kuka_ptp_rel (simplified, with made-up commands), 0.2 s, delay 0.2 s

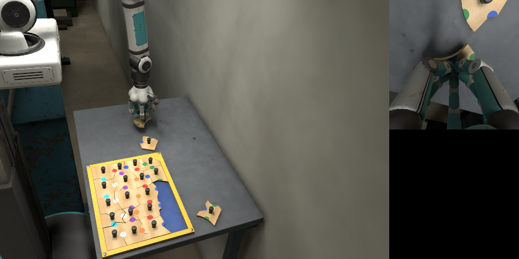R joints -23 63 111 -2 6 -128, 444 162 911, 0 0 -100, -89 46 0, 10, tips 0 -13 145, 12 -4 146, 8 11 145, -8 10 146, -12 -4 145. Torso joints 966. Base. Camera 219 -977 1751, 31 73 -62, 94 -32 9

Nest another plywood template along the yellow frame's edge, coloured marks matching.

PTP_REL {A1 5.60, A2 -0.65, A3 1.85, A4 2.83, A5 -0.87, A6 6.18}
GRIP(0.0)
